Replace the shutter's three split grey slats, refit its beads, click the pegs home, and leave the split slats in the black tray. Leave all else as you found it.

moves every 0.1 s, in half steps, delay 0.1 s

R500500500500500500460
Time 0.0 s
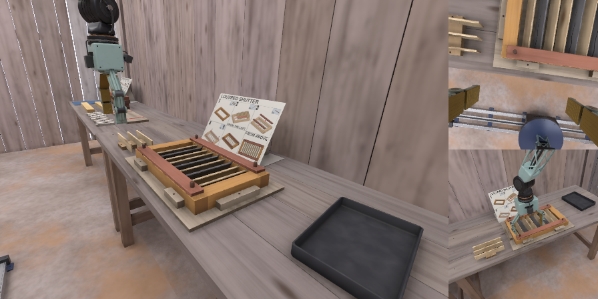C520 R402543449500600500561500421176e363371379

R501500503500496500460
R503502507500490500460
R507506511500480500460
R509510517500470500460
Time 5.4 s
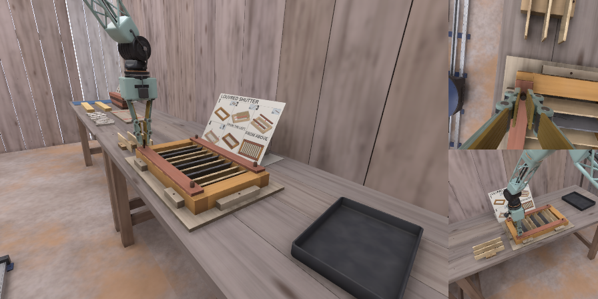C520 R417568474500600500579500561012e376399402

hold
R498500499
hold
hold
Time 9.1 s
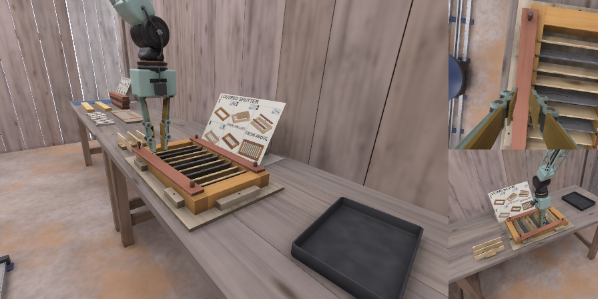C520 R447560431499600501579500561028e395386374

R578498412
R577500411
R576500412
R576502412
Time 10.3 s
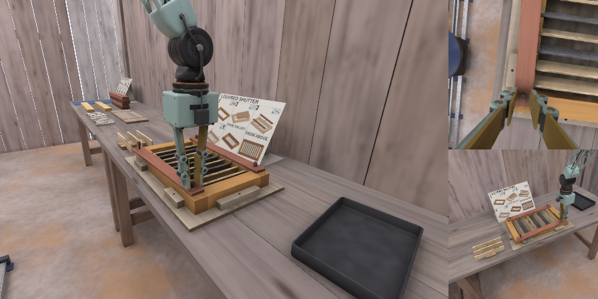C520 R477573395499600500579500561028e419394357

hold
hold
R499500502500500500472
hold
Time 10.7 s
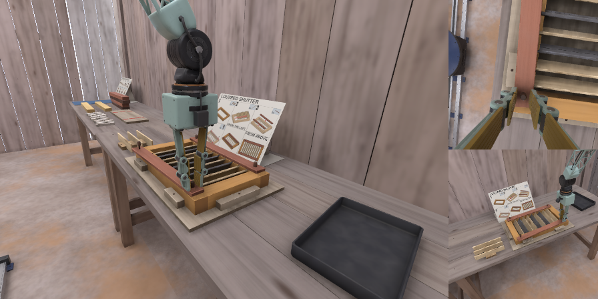C520 R477573395500600500579500561026e419394357

hold
hold
R500498500
R500488500
R500478500
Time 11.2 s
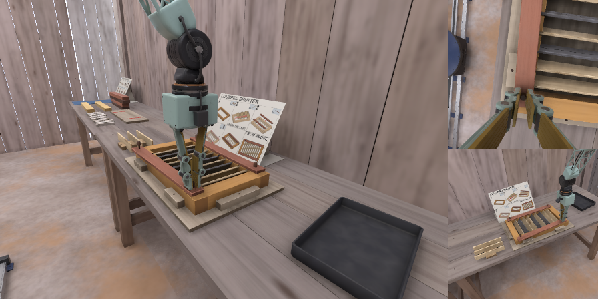C520 R477573395500600500579500561012e418393357

R500470500
R500470500
R500480500
hold
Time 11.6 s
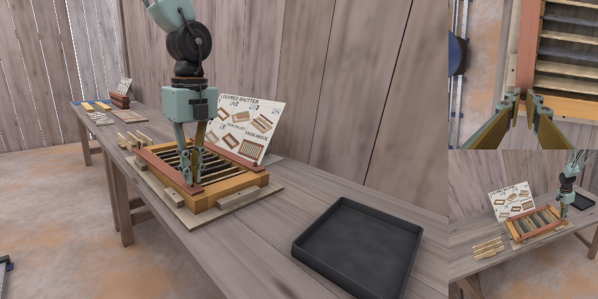C520 R477568395500600500579500561012e416390355

hold
hold
hold
R494502494
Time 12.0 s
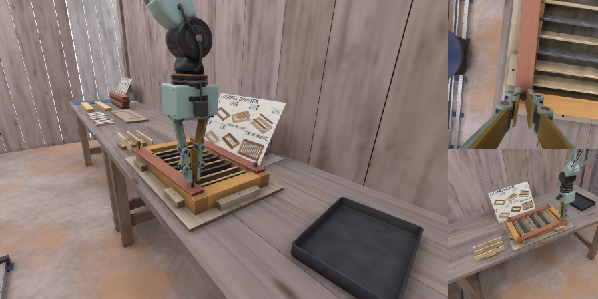C520 R477568395500600500579500561012e416390355

R487504490
R484504488
R484502488
R491500492
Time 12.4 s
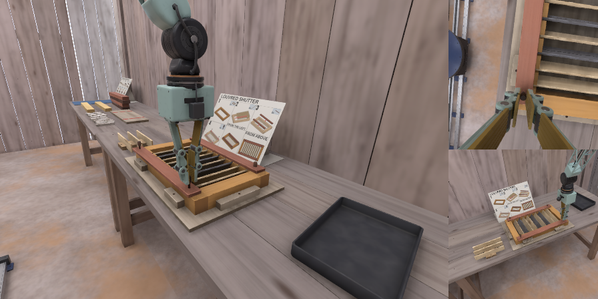C520 R475568393500600501579499561012e415389354

R496500495499500502515
hold
R500500500
hold
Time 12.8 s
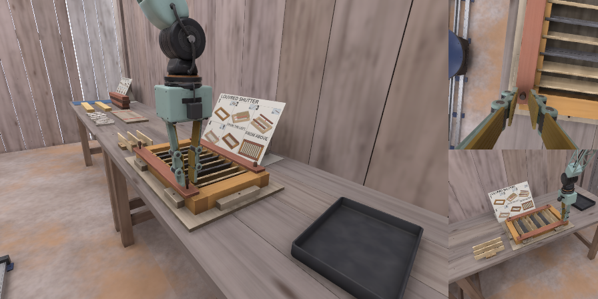C520 R474568392500600500579500561028e415389354

hold
hold
R500484500
R500466500
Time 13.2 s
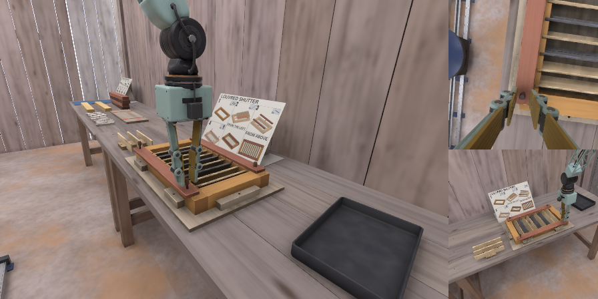C520 R474568393500600500579500561028e415388354

R503460502500502500500
R511468509500506500500
R524480519500518500500
R533488527500528500500
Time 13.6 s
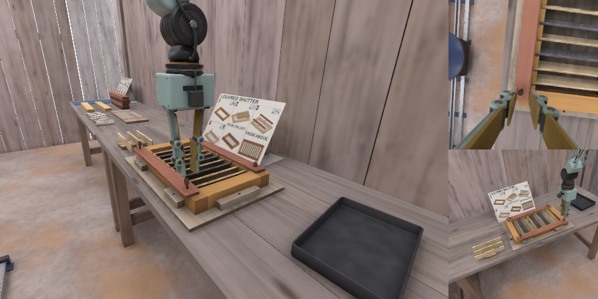C520 R476560394500600500583499556028e412385353

R542498532500534500500
R545502534502538501500
R545502534503540499500
R545502534503540499500
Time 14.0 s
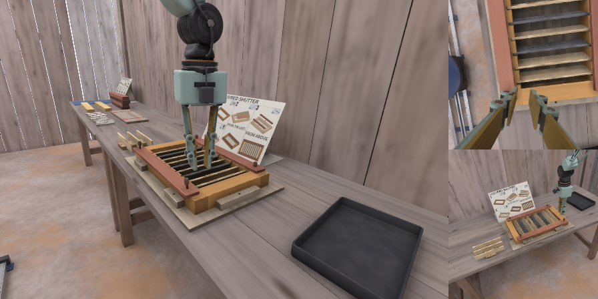C520 R486560401499600501595500532028e417391356

R544500536502540497500
R546500537502538497500
R544500536504538498500
R545502534504540498500
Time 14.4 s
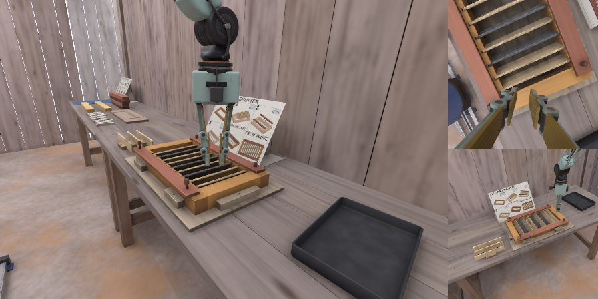C520 R496560409500600501600500499028e421397359

R545502534504540498500
R546500537502538497500
R544500536502538497500
R544500536504540498500
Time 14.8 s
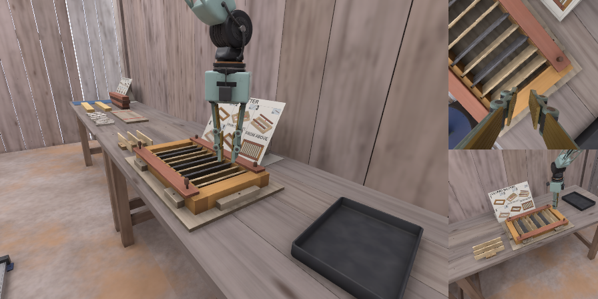C520 R505560416501600502597500474028e425405362

R545502534504540498500
R547502535502538497500
R544502536502538497500
R544500536504538498500
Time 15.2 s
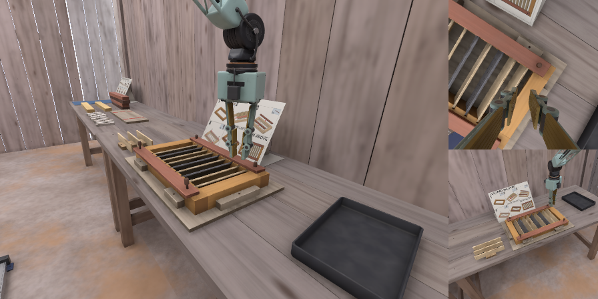C520 R514560423502600502585500447028e429413366

R545502534504538498500
R547504535502538497500
R542512535502536497500
R539522532502530497500
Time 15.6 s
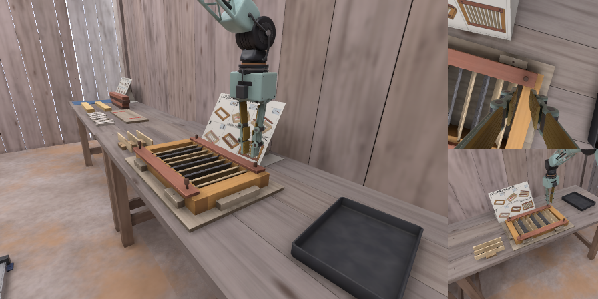C520 R524561430503600502567500426028e433424369

R528540524504516498500
R517552515
R507552504502500497500
R502542501
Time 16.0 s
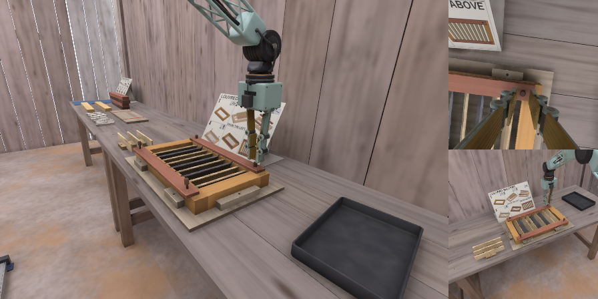C520 R528570434503600502561500421028e437434372

R500522500
hold
hold
hold
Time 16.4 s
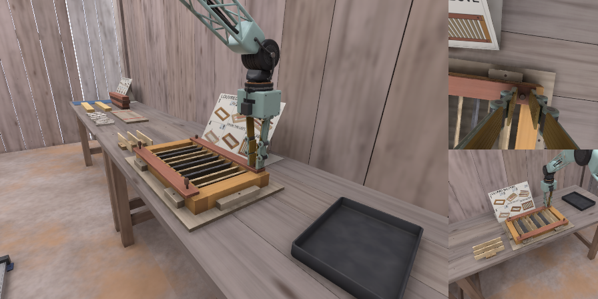C520 R528573434504600503561500421028e437434372

R499500502500500500472
hold
R500500500
hold
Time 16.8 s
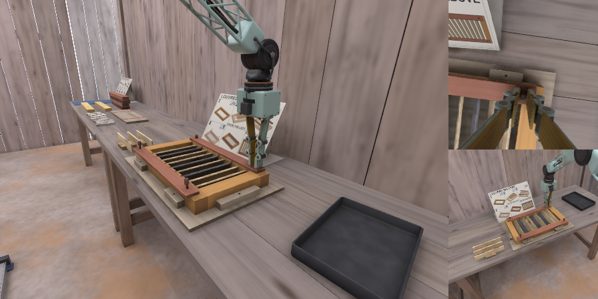C520 R528573434504600503561500421013e437434372

R501498498
R500490500
R500480500
R500470500
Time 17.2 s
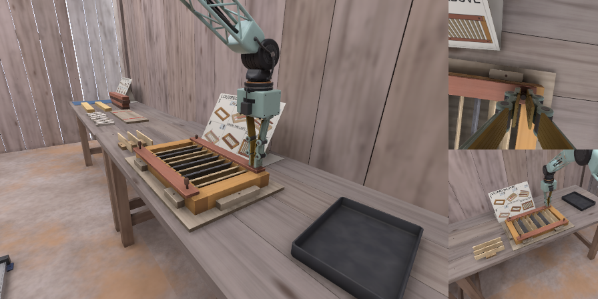C520 R528572434504600503561500421013e437434372

R501466498
R501470498
hold
hold
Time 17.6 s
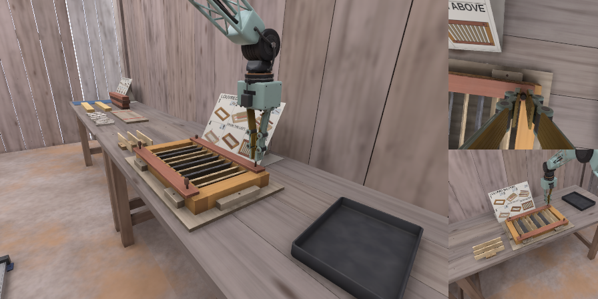C520 R528566434504600503561500421013e436431371

hold
hold
R501504503
R504508505
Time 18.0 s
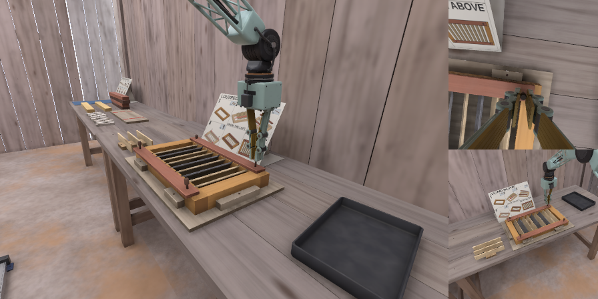C520 R528567434504600503561500421013e436431372

R509506508
R516502512
R520498514
R518500513
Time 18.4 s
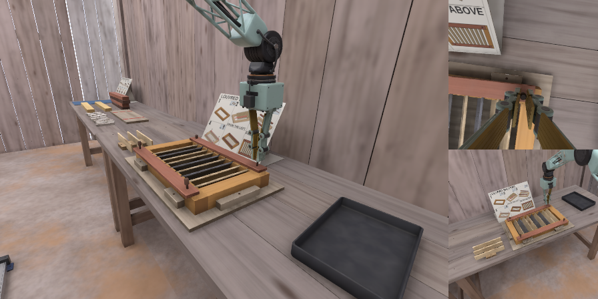C520 R531567436504600503561500421013e438436373

R511502509
R505506503501500498515
hold
hold
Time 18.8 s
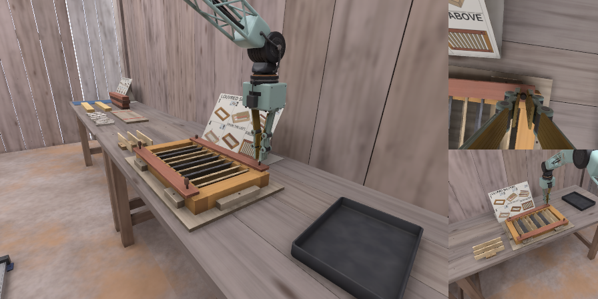C520 R532568437504600503561500421018e439439373

hold
hold
hold
R500482500
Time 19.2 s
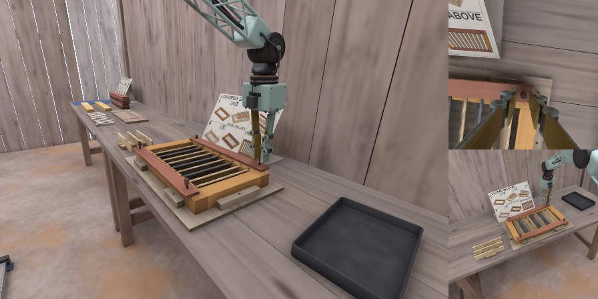C520 R532568437504600503561500421028e439438373

R499466502
R493460508
R485470517
R464482541
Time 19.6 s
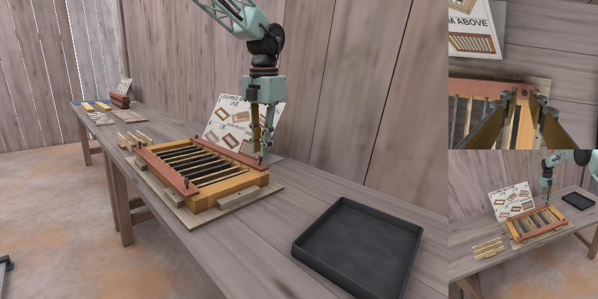C520 R531561439504600503561500421028e437434373

R445490565
R430496582
R424500588
R422500588
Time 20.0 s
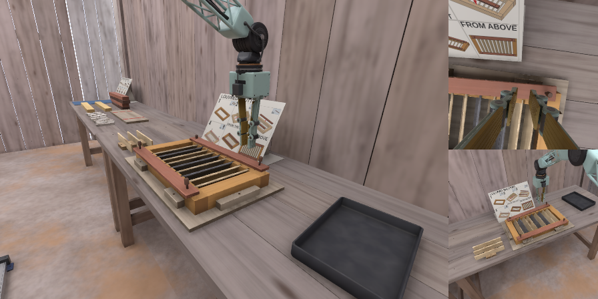C520 R515560457504600503561500421028e429432383

R422500588
R424500588
R423500589
R423502589
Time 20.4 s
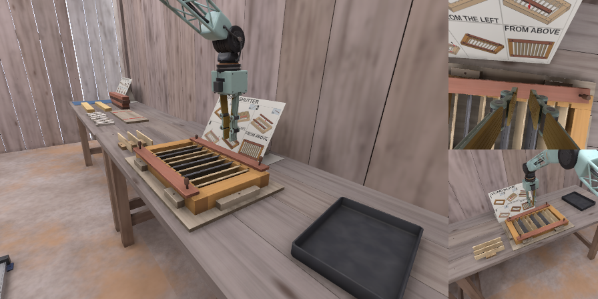C520 R501560473504600503561499421028e419433394

R422500588
R423498587
R423500587
R423502589
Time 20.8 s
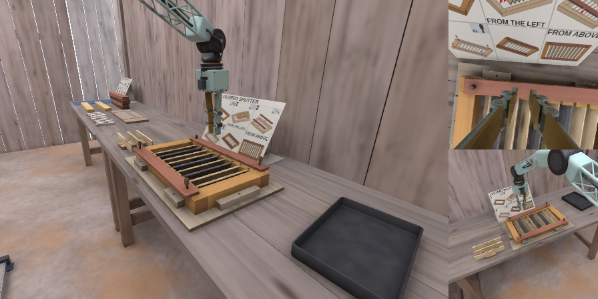C520 R485560492504600502561499421028e410436404

R424504588
R428510585
R433522577
R455540552
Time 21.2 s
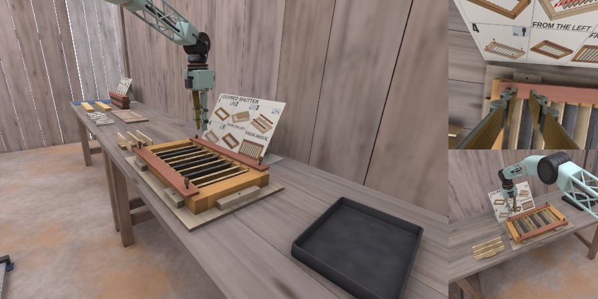C520 R470562510504600502561499421028e401445415

R478552524
R496552507
R499540502
R500522500
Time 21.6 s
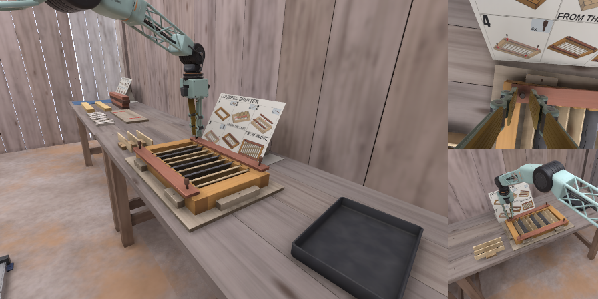C520 R467572513504600502561499421028e400452418

hold
hold
hold
R500500500500500500472
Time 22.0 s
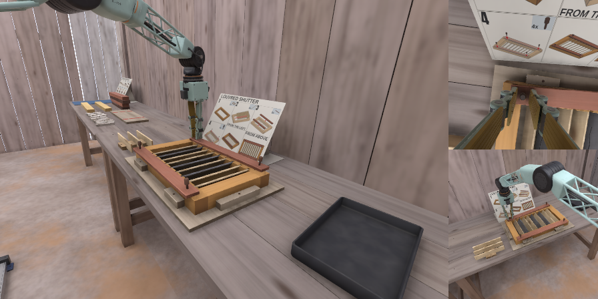C520 R467573513504600503561500421028e401451418

hold
hold
hold
hold
hold
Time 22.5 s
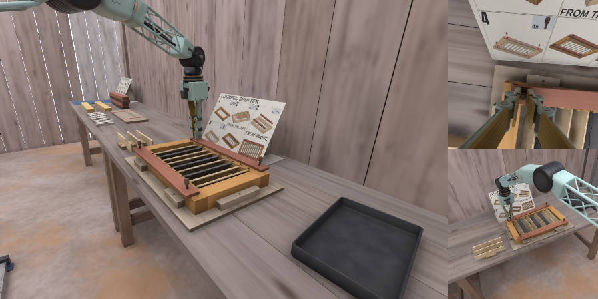C520 R467573513504600503561500421013e400451418

hold
R500490500
R500480500
R501468498
R501466498
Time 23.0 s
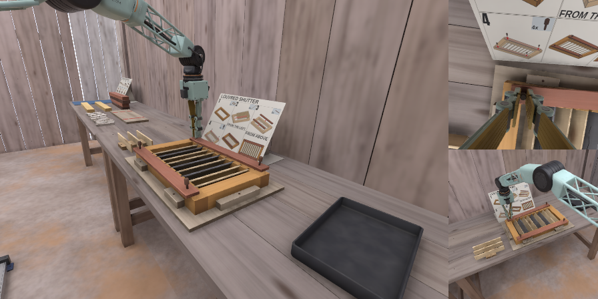C520 R467570513504600503561500421013e400450417

R501472498
hold
hold
R499504502
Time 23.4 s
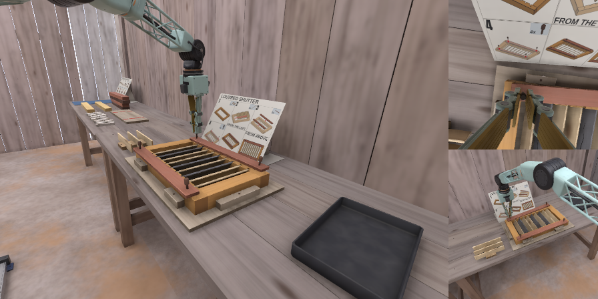C520 R467567513504600503561500421012e400448417

hold
hold
R502504501
R503506502
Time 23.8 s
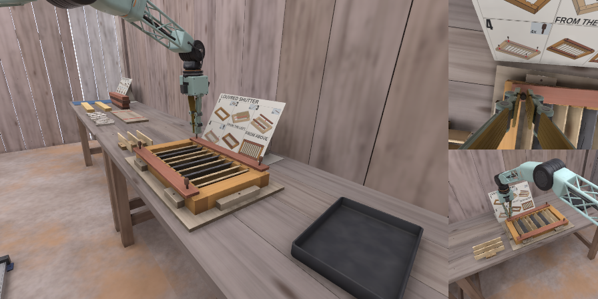C520 R467567513504600503561500421012e400449417

R510506506
R514502511
R516504512
R515504514
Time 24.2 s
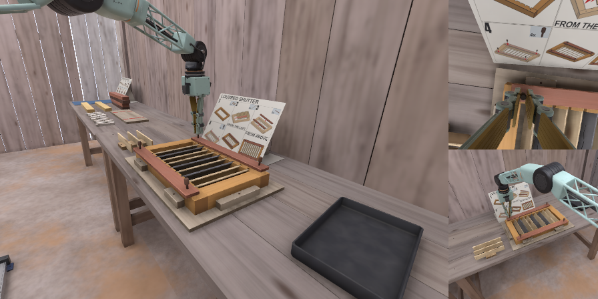C520 R469568515504600502561500421013e402455418

R509502508
R504502505501500498515
hold
hold
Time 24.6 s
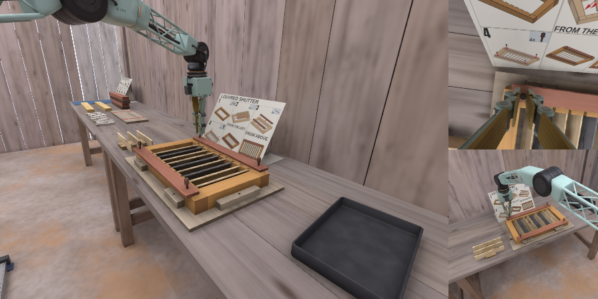C520 R471568516504600503561500421026e402458419

hold
R500498500
hold
hold
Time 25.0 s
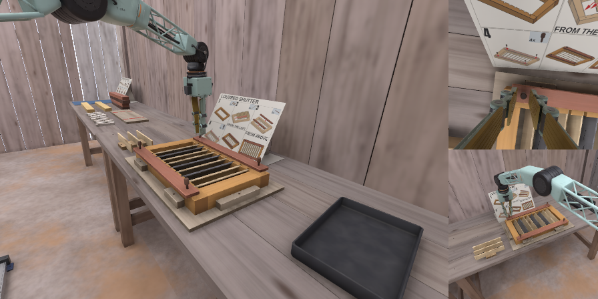C520 R471568516504600503561500421028e402457419

R500486500
R499470497
R497452489503500502500
R494452478504500505500
R492464458512500512500
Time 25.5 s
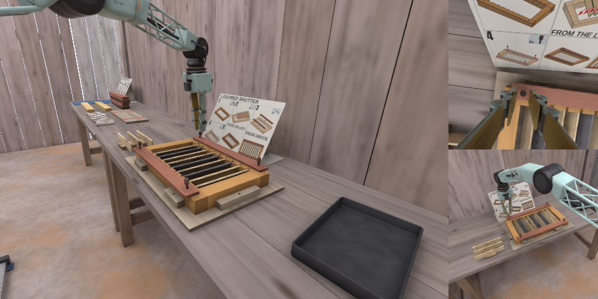C520 R470562515504600504561501421028e402448416

R486482441518500517487
R486490426523500523500
R483494423526498527500
R484498418527498530500
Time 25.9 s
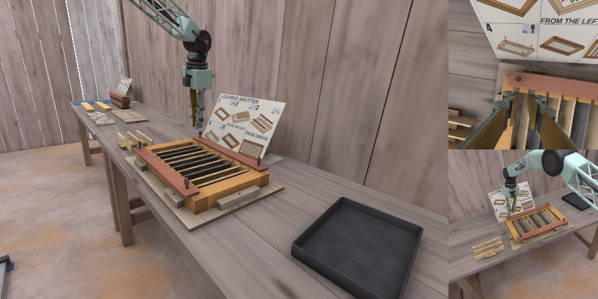C520 R467558502493598518560518422015e406426401

R483498415528498531500
R485500416528498531500
R485504416527498530500
R486524422521498527500
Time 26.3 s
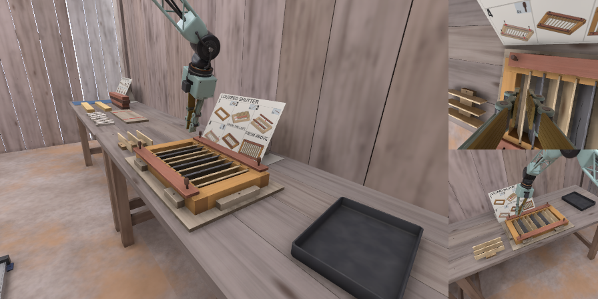C520 R463558485476590537555544429015e415414384

R485552428516498521500
R488568446510498515500
R489564468
R490550489
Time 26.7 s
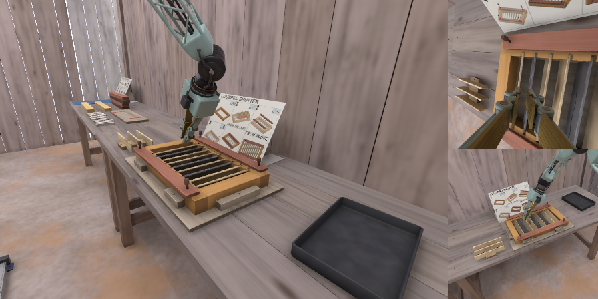C520 R460568472466582546550558435015e423419378

R488540504
R487532513498500499500
R488530516
R489528514
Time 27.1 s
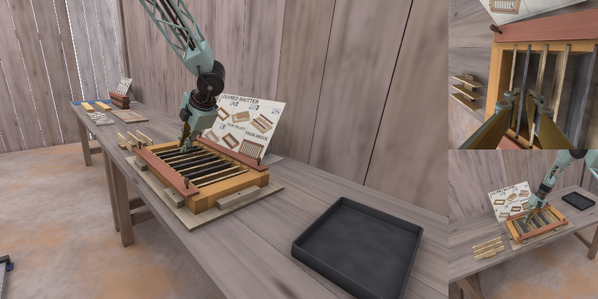C520 R458576473465582546550558435015e424423382

R491524511
R493514508
hold
hold
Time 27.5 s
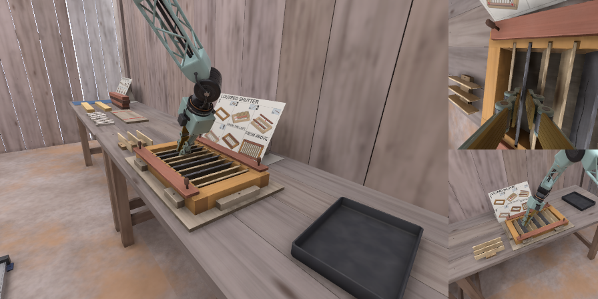C520 R456580475465582545550557435014e424426384

hold
R498502499
R497502498500500500486
hold
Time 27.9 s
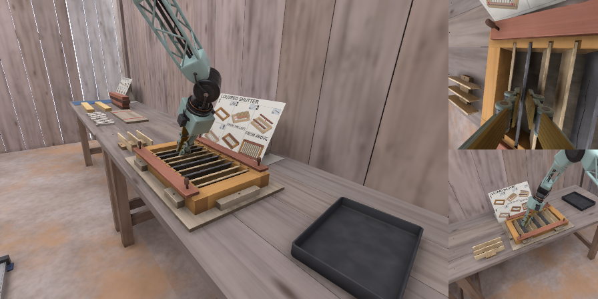C520 R456580475465582545550557435014e424425384

hold
R500502500
hold
hold
